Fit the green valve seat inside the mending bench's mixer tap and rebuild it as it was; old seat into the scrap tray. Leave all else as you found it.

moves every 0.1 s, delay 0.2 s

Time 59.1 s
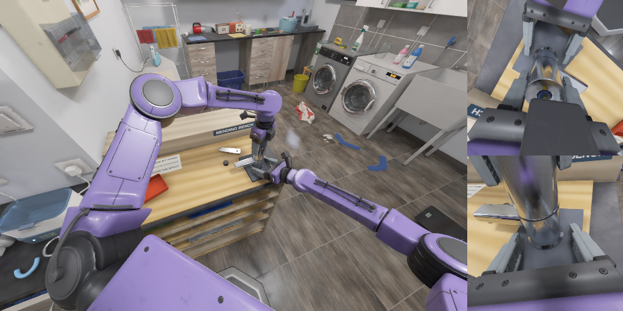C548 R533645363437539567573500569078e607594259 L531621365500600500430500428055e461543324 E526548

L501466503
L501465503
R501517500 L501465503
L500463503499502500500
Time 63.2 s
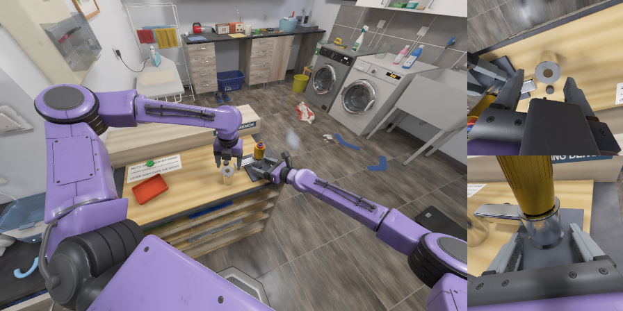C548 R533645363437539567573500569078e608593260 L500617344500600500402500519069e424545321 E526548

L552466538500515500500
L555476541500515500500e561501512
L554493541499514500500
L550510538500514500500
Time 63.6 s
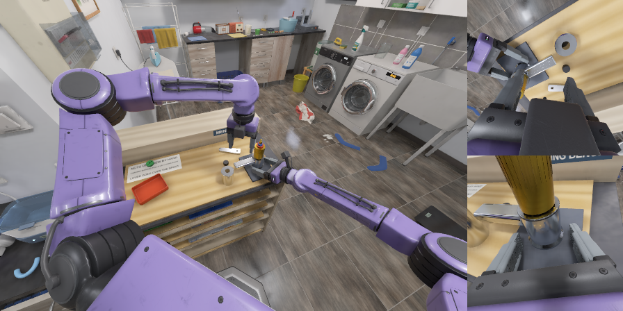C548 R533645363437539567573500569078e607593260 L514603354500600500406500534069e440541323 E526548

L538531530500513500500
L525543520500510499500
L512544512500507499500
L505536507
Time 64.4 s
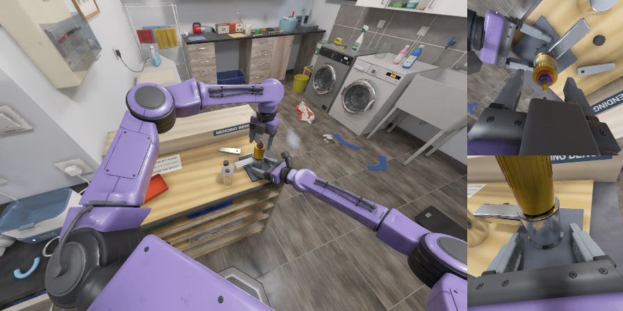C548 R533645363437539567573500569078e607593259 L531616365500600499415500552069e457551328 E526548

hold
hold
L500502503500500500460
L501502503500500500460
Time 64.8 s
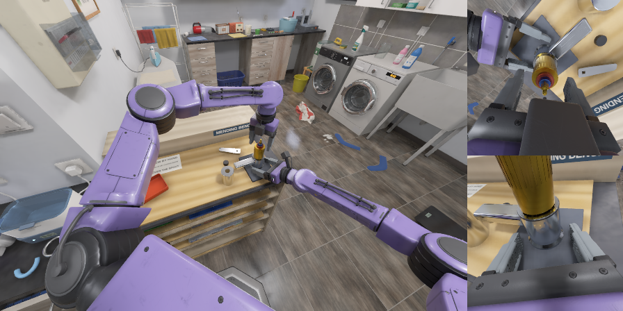C548 R533645363437539567573500569078e607594260 L531616365500600500414500552069e457551328 E526548

L501502503500500500462
hold
L501501504
L501495504500500500492
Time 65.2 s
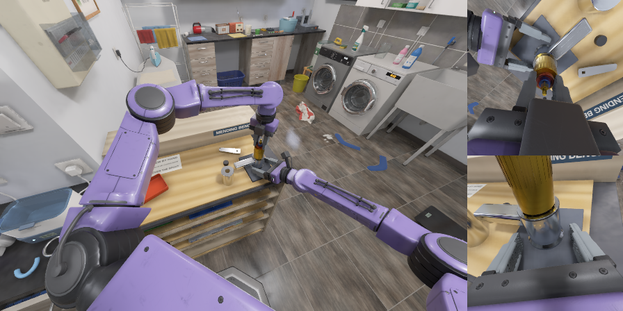C548 R533645363437539567573500569078e607594260 L531616365500600500414500552029e457551328 E526548

L501488504
L501478503
L500470503
L495464503499502500500e496487495
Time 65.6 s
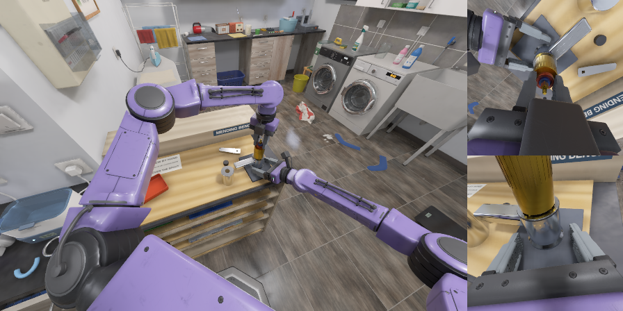C548 R533645363437539567573500569078e607593259 L531613365500600500415500552029e457549327 E526548

L487464503499505501500e489489496
L469474502499508501500
L452487502499510501500
L437505501499511500500
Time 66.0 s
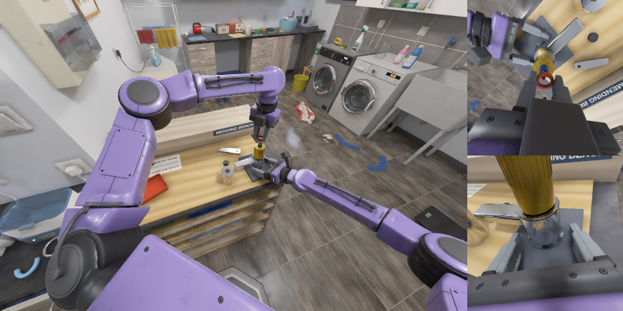C548 R533645363437539567573500569078e607594260 L527601365500600500417500555029e453546326 E526548

L431518501499512500500
L431532501499512500500
L435541501499512501500e439527494
L440550500499512501500
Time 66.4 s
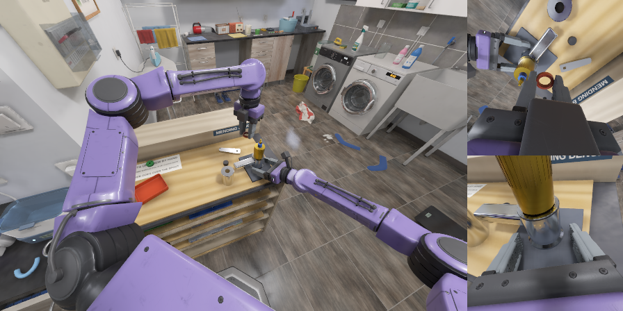C548 R533645363437539567573500569078e607594260 L510603365501600501423500564029e434547325 E526548

L444555500499512501500
L451561501499512500500
L457565501499512500500
L466570501499512500500
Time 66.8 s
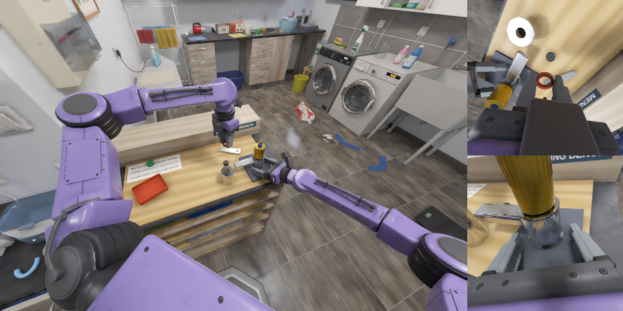C548 R533645363437539567573500569078e607594259 L491617364500600500432500573029e417557323 E526548

L474570501500512500500
L483564501500510501500
L490554502500508500500e498520502
L496539502500505500500e500514502
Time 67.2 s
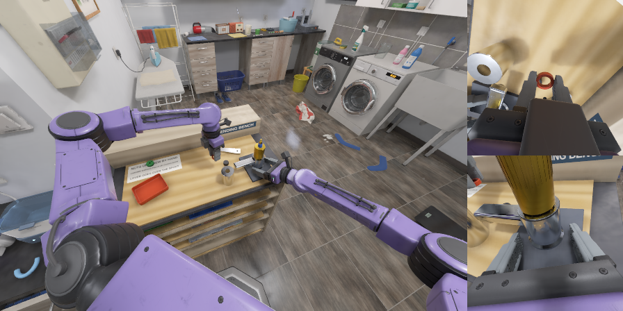C548 R533645363437539567573500569078e607593259 L480638364500600500442500581029e411566321 E526548

L499526503500503500500e501510502
L500514503e499506500
Le501503501
hold
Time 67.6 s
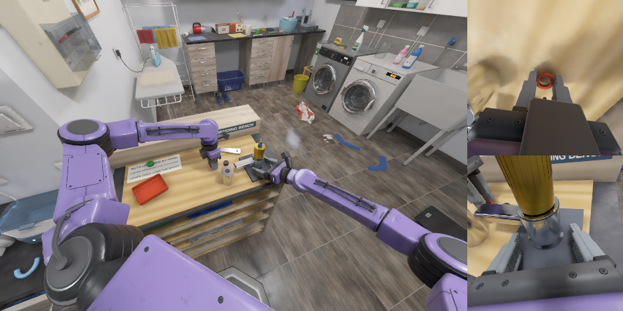C548 R533645363437539567573500569078e607594259 L478650364500600500447500585029e411569322 E526548

hold
hold
hold
L501502502500500500534
hold
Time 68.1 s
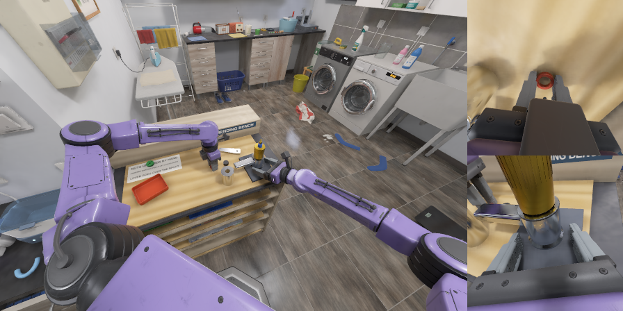C548 R533645363437539567573500569078e607594260 L478650364500600500447500585029e411570322 E526548

hold
hold
L501499503499501500500
L501492503499502500500
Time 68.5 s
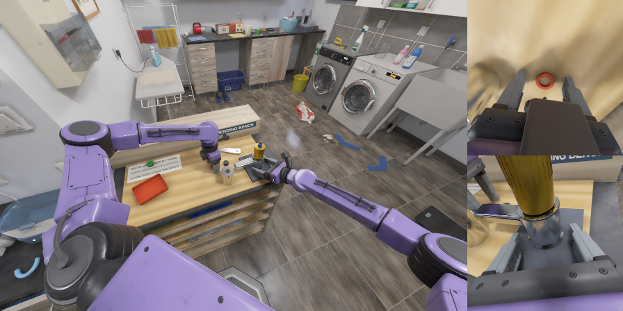C548 R533645363437539567573500569078e607594260 L478650364500600500447500585063e411570322 E526548

L503479503499504500500
L506463503500506500500
L513450503500508500500
L521441504500510500500
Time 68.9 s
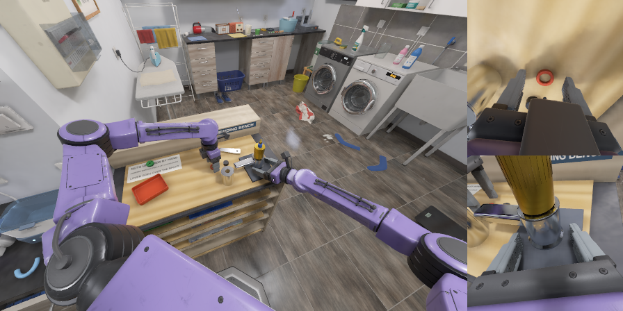C548 R533645363437539567573500569078e607594259 L479645364500600500450500587063e411568321 E526548

L530438504499511500500
L538439504499512501500e526476509
L546444504499512501500
L552449504499512500500
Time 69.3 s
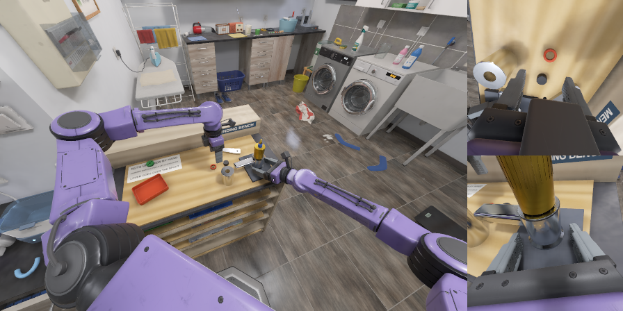C548 R533645363437539567573500569078e607594260 L486626364500600500460500592063e415561322 E526548

L558455505499512500500
L563460505500512500500
L567468505500512500500
L570475505500512500500
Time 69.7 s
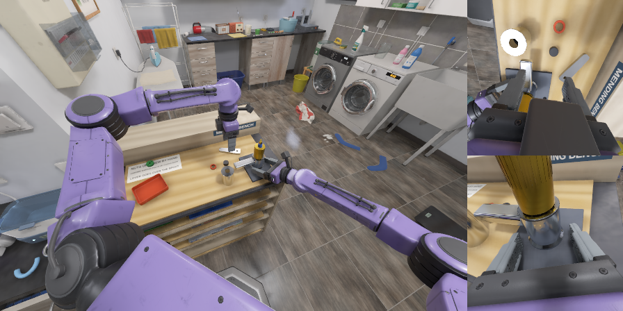C548 R533645363437539567573500569078e607593260 L505608365500600500474500596063e429553326 E526548

L568486504500512500500
L562498504500512500500e558504504
L547515504500510499500
L529531504500507499500
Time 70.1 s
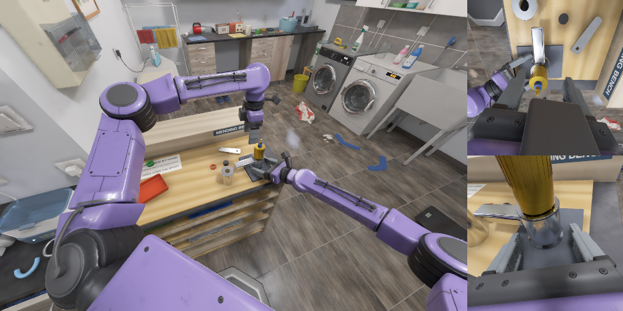C548 R533645363437539567573500569078e607594260 L526603365499600500487500599063e449550328 E526548

L513545504
L504553504
L501552504
L500543503
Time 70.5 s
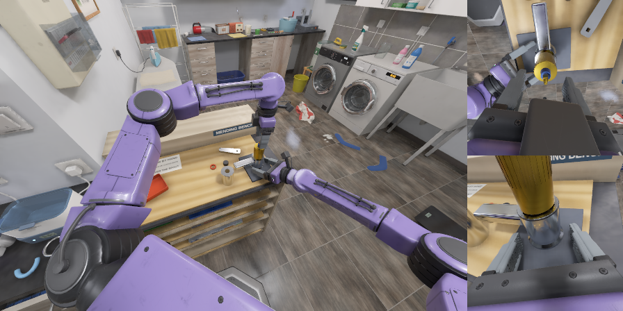C548 R533645363437539567573500569078e607594259 L531616365500600500491500600063e456556330 E526548

L500530503
L500517503
hold
hold
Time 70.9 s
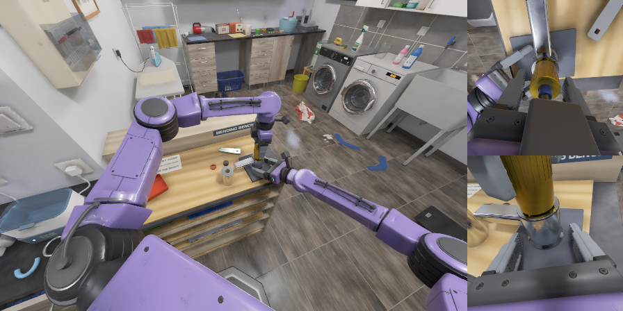C548 R533645363437539567573500569078e607594259 L531624365500600500491500600063e455560331 E526548

hold
hold
L501502503499501500469
hold
hold
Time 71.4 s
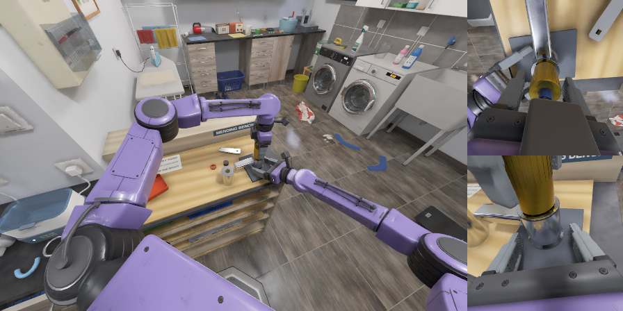C548 R533645363437539567573500569078e607594260 L531625365500600500491500600048e455560331 E526548

hold
L501502503499497500500
L501502503499490500500
L501502503499475500500e501497499
L501502503500455500500
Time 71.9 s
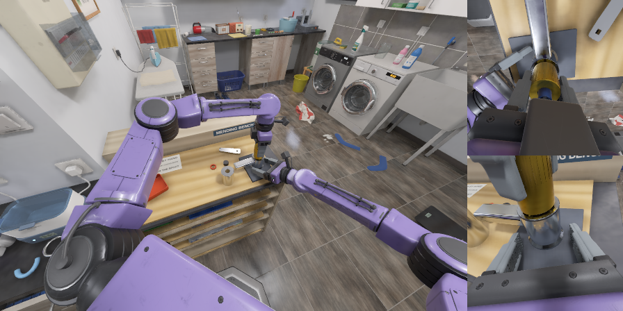C548 R533645363437539567573500569078e607594259 L531625365500600500489500599044e456560331 E526548

L501502503500438500500
L501502503500428500500e506484495
L501502503500424500500
L501502503500423500500
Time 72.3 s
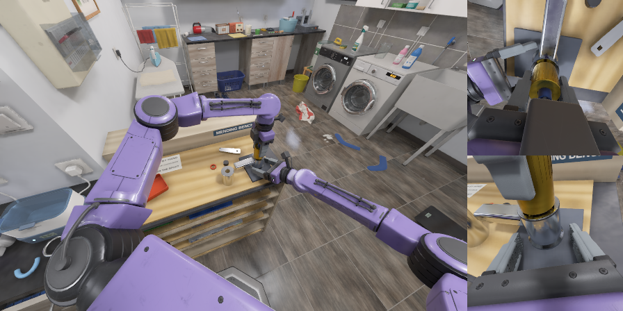C548 R533645363437539567573500569078e607594260 L531625365500600500439500579044e457556330 E526548

L501502503500422500500
L501502503500422500500e509481492
L501502503500422500500
L501502503500423500500
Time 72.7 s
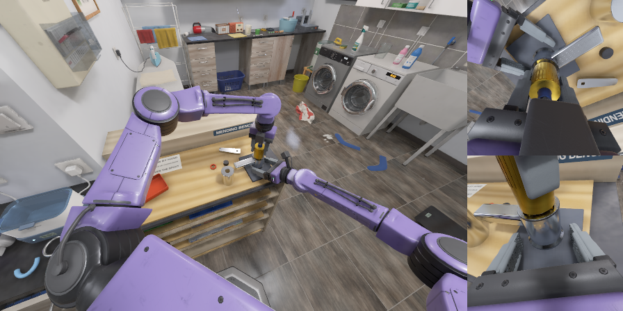C548 R533645363437539567573500569078e607593260 L531625365500600500402500518044e459550328 E526548

L501502503500423501500
L501502503500423501500e513483489
L501502503500422501500
L501502503500422501500
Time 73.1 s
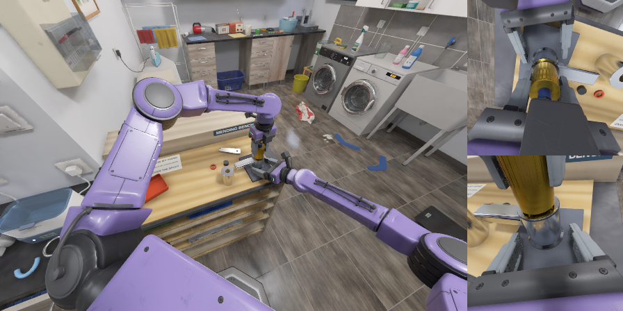C548 R533645363437539567573500569078e607594260 L531625365500600499420500439044e463545324 E526548

L501502503500422501500
L501502503500423501500
L501502503500423501500e518486485
L501502503500423501500
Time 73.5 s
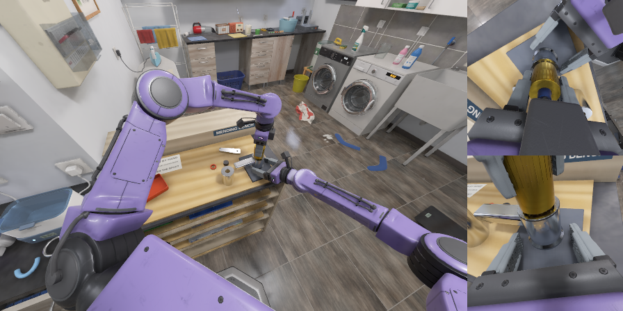C548 R533645363437539567573500569078e607594260 L531625365501600500502500400044e468539320 E526548

L501502503500423501500
L501502503500423501500
L501502503500423501500
L501502503500422501500
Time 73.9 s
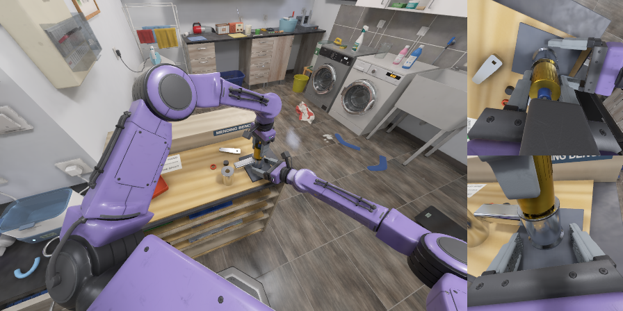C548 R533645363437539567573500569078e607594260 L531625365501600500568499427044e474535315 E526548

L501502503500422501500
L501502503500422501500e521497485
L501501503499423501500
L501501503499423501500
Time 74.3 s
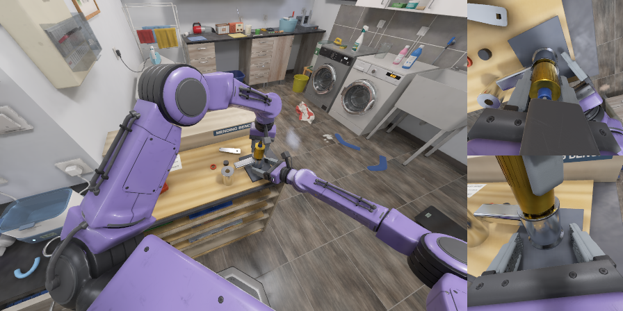C548 R533645363437539567573500569078e607594260 L531625365501600500599499512044e481533310 E526548

L501500503499423501500
L501500503499423501500e517501487
L501499503499427500500e512501491
L501499503499434500500
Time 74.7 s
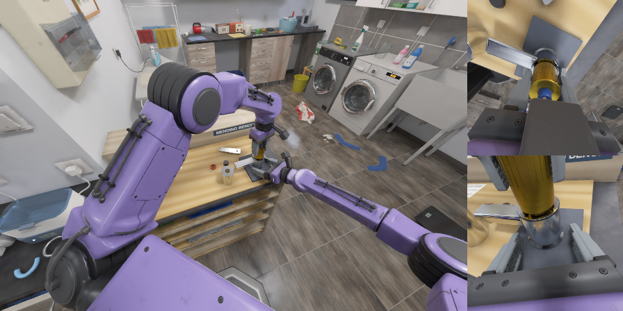C548 R533645363437539567573500569078e607594259 L531625365500600500566500575044e487533305 E526548

L501499503499450500500
L501499503499469500500
hold
hold
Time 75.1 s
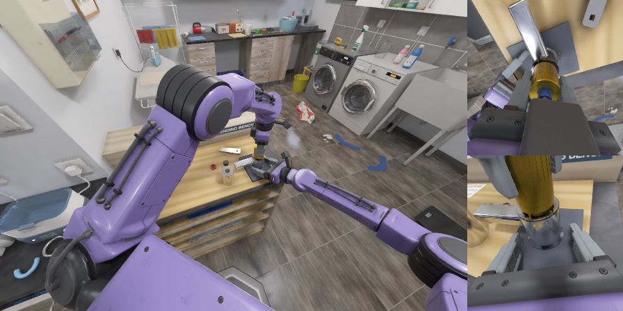C548 R533645363437539567573500569078e607593259 L531624365500600500505500600044e490533302 E526548

hold
hold
hold
L501499503499523500510
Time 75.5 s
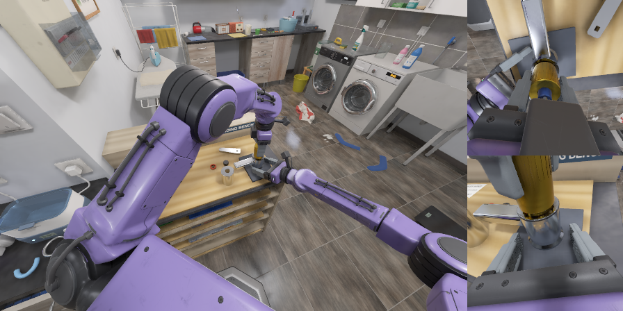C548 R533645363437539567573500569078e607593259 L531624365500600500496500600044e490533302 E526548

L501500503499545500500
L500502503499565500500
L500505503499573500500e479500517
L500505503499576500500e478501518
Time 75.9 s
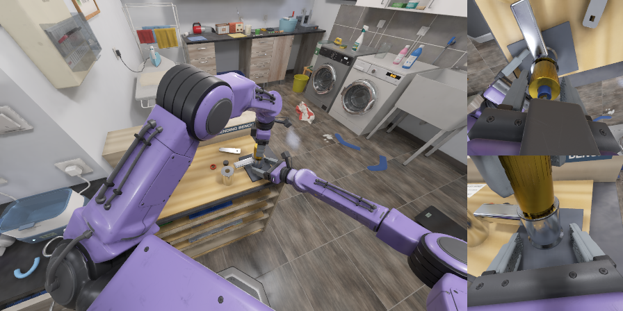C548 R533645363437539567573500569078e607593260 L531624365500600500540500592054e488533304 E526548

L500504503499577500500e477502518
L501503503499577500500e478504517
L501503503499577500500
L501502503499577500500
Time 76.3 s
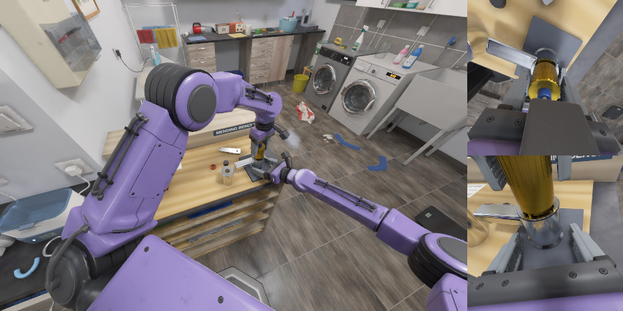C548 R533645363437539567573500569078e607593260 L531624365500600500595500532054e481533310 E526548

L501503503499577500500
L500502503500577500500
L500502503500577500500e478510517
L500502503499578500500
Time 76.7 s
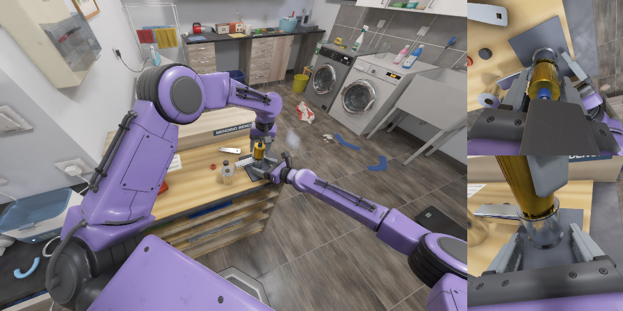C548 R533645363437539567573500569078e607593259 L531624365500600500588500452054e475535315 E526548

L501502503499578500500
L501502504499577500500
L501502503499577500500
L501503503499577500500e482517515
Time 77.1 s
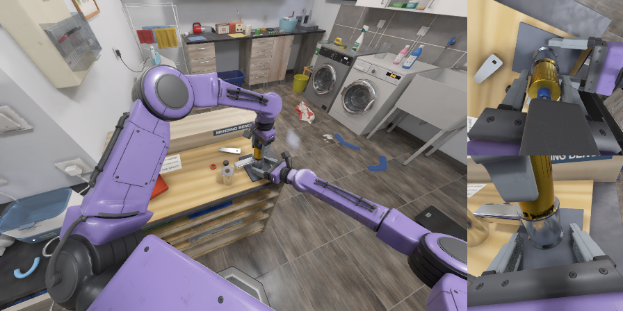C548 R533645363437539567573500569078e607593259 L531624365500600500532500405054e468539320 E526548

L501502503499577500500
L500503503499577500500
L500502503499577500500
L500502503500577500500e486519511
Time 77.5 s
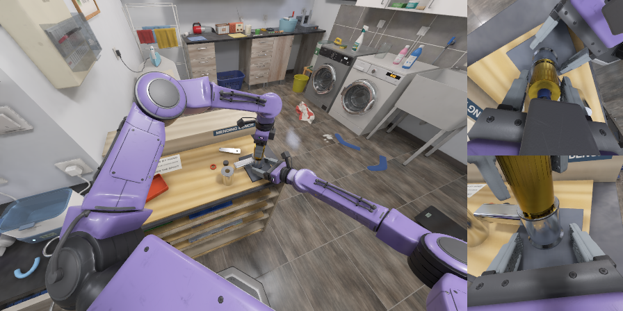C548 R533645363437539567573500569078e607594259 L531625365500600500443499418054e463544324 E526548

L501502503500577499500
L501503503499577499500
L501503504499577500500
L501502504499578500500e491521508
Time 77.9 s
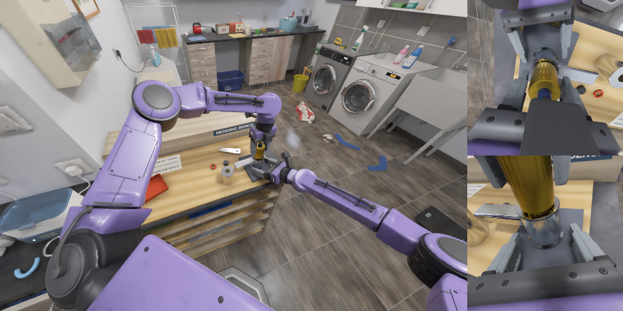C548 R533645363437539567573500569078e607594260 L531624365500600500403500476054e459550328 E526548

L501502503499578500500e492522508
L501502503499577500500
L500503503499577500500
L500503503499576500500
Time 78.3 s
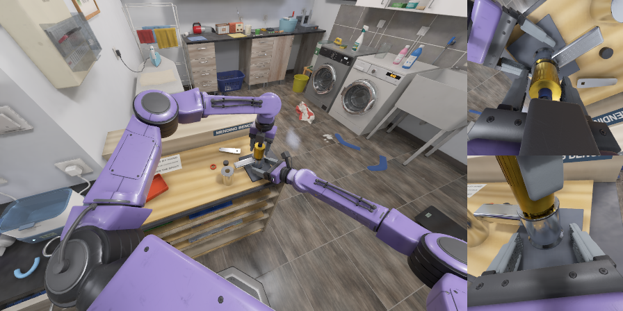C548 R533645363437539567573500569078e607594260 L531624365500600500417500556054e457556330 E526548

L500503503499572500500e494517504
L501502503499553499500
L501502503500531500500
hold
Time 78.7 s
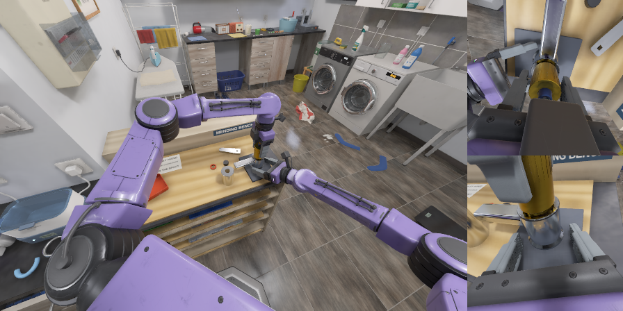C548 R533645363437539567573500569078e607594260 L531625365500600500484500599054e455562331 E526548

L501502503500504500500
hold
hold
L501502503499478500484
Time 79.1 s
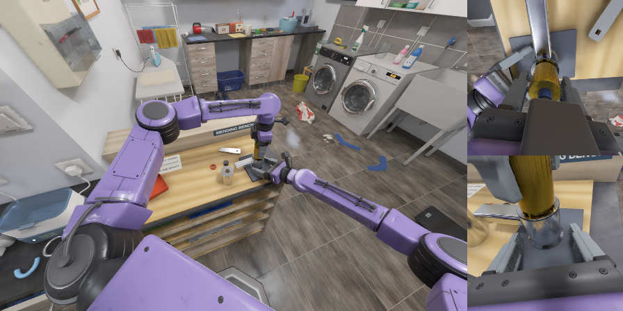C548 R533645363437539567573500569078e607594260 L531625365500600500491500600054e455562332 E526548

L501502503500456500500
L501502503500436500500e503485496
L501502503500428500500
L501502503500425500500
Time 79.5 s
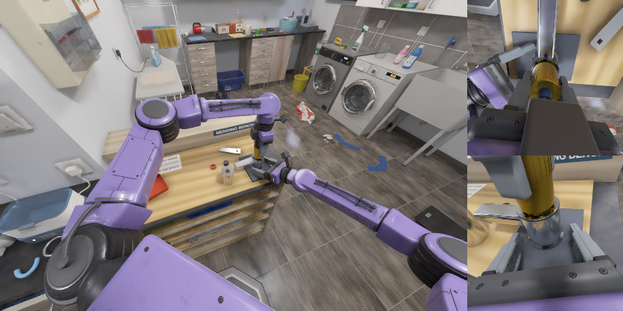C548 R533645363437539567573500569078e607594259 L531625365500600500458500591044e456560331 E526548

L501502503500423500500e506482494
L501502503500423500500
L501502503500422501500
L501502503500423501500e508482492
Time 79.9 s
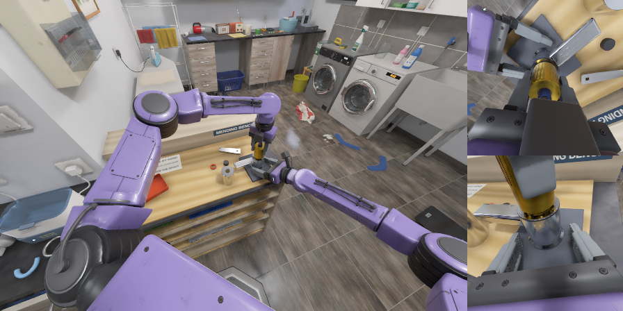C548 R533645363437539567573500569078e607593260 L531624365500600500405500531044e458554329 E526548

L501502503500422501500
L501502503500423501500
L501502503500422501500
L501502503500423501500e513482489
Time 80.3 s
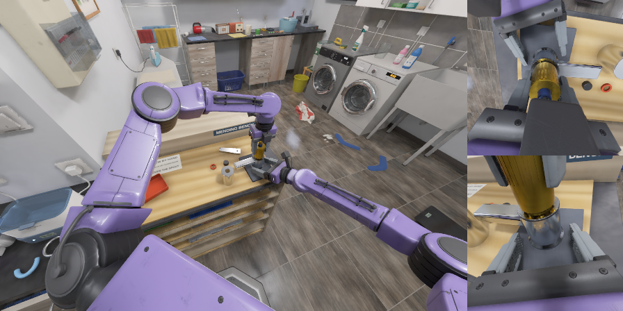C548 R533645363437539567573500569078e608593260 L531624365501600499413500451044e460548327 E526548

L501502503500422501500
L501502503500423501500
L501502503500423501500
L501502503500423501500e517485486
